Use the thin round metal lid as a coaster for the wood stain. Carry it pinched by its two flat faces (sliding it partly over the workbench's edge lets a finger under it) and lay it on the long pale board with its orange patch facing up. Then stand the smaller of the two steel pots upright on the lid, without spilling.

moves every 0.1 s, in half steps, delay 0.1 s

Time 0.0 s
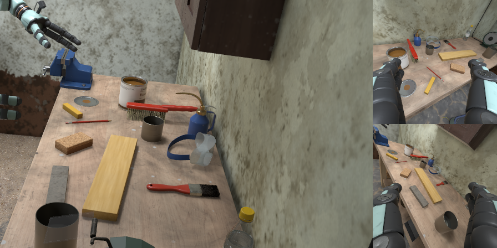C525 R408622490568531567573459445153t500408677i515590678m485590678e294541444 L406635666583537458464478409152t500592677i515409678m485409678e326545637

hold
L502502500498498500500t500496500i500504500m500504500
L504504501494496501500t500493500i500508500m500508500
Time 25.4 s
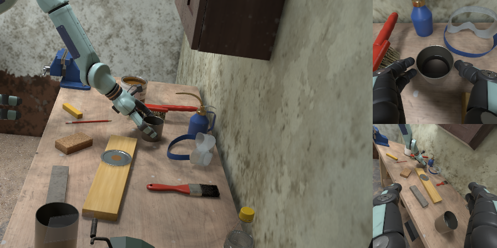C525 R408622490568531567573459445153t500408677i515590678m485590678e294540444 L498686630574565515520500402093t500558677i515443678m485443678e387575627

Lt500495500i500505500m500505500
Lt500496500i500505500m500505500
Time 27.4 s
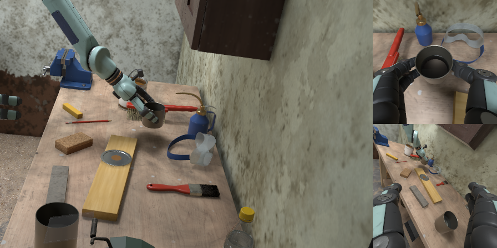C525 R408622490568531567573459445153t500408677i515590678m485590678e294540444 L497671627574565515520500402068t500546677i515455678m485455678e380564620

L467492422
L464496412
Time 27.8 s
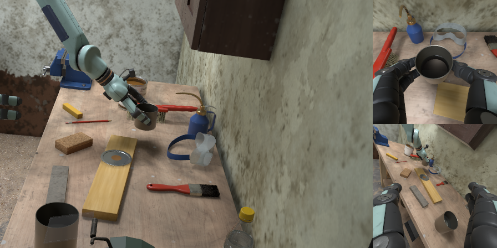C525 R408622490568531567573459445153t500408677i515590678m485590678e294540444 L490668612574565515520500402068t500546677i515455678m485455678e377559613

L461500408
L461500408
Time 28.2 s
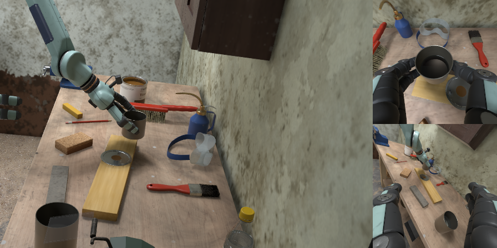C525 R408622490568531567573459445153t500408677i515590678m485590678e294540444 L482668592574565515520500402068t500546677i515455678m485455678e376556605

L473510433
L479512450
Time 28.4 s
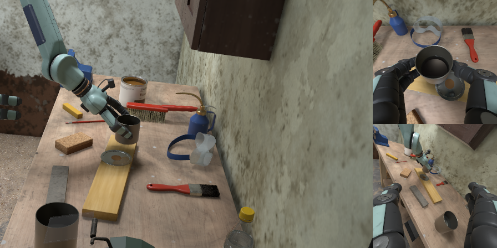C525 R408622490568531567573459445153t500408677i515590678m485590678e294540444 L478668583574565515520500402068t500546677i515455678m485455678e376555601

L488512469
L494508485
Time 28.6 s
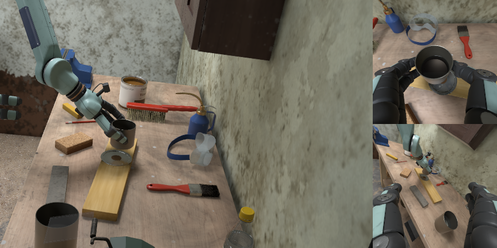C525 R408622490568531567573459445153t500408677i515590678m485590678e294540444 L475670578574565516521500402068t500546677i515455678m485455678e377555598

L497504494
hold
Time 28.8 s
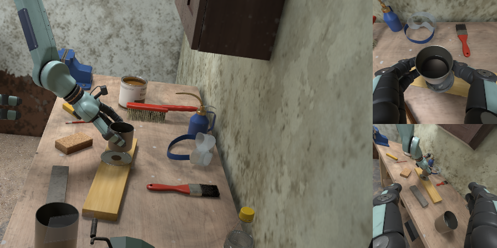C525 R408622490568531567573459445153t500408677i515590678m485590678e294540444 L474671576574565516521500402068t500546677i515455678m485455678e377556597

hold
hold
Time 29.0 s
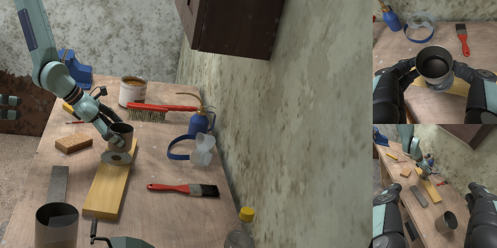C525 R408622490568531567573459445153t500408677i515590678m485590678e294540444 L474671575574565516521500402068t500546677i515455678m485455678e377556597

L500504498
L497512492
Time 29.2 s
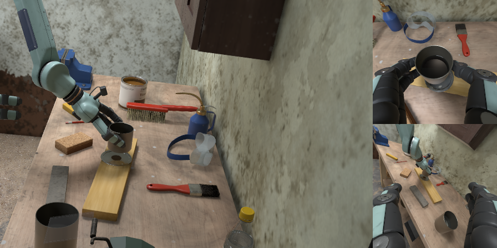C525 R408622490568531567573459445153t500408677i515590678m485590678e294540444 L474671575574565515520500402068t500546677i515455678m485455678e377556597

L496522486
L496528484
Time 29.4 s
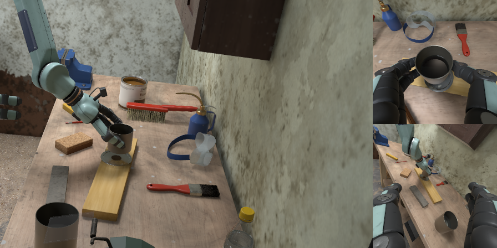C525 R408622490568531567573459445153t500408677i515590678m485590678e294540444 L474672575574565515520500402068t500546677i515455678m485455678e378557596

L496530488
L497524496
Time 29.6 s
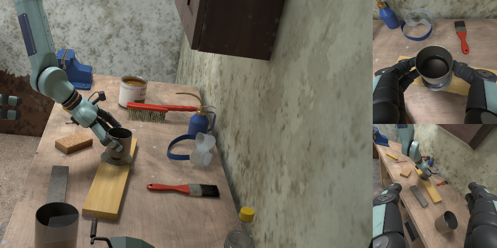C525 R408622490568531567573459445153t500408677i515590678m485590678e294540444 L474675573574565515520500402068t500546677i515455678m485455678e380558595

L498518500
L498514500
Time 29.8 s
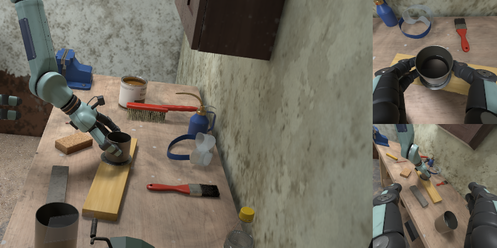C525 R408622490568531566573459445153t500408677i515590678m485590678e294540444 L473678572574565515520500402068t500546677i515455678m485455678e382560594

L498510500
hold
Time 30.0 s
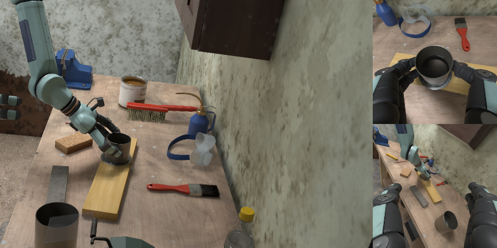C525 R408621490568531567573459445153t500408677i515590678m485590678e294540444 L473679572575565516520500402068t500545676i515455678m485455678e383561593

hold
Lt500490499i500508499m500508499
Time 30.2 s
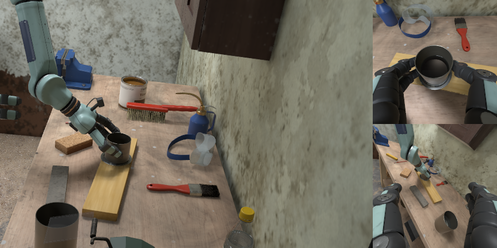C525 R408622490568531567573459445153t500408677i515590678m485590678e294540444 L473679572575565516520500402068t500545676i515455678m485455678e383561593

Lt500500501i500501500m500501500
Lt500501500i500499500m500499500
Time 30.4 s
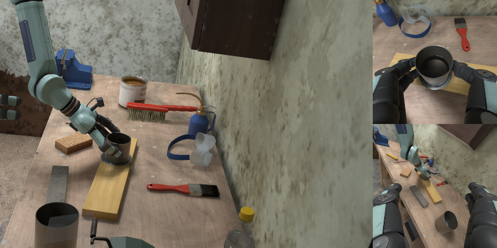C525 R408622490568531567573459445153t500408677i515590678m485590678e294540444 L473679572575565516520500402068t500546676i515455678m485455678e383561593

hold
Lt500500499i500499500m500499500
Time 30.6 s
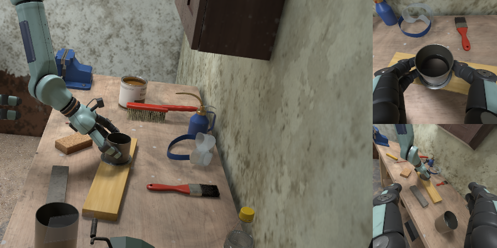C525 R408622490568531567573459445153t500408677i515590678m485590678e294540444 L473680572574565516520500402071t500547677i515454678m485454678e383561593

Lt500501500i500499500m500499500
Lt500505500i500495500m500495500
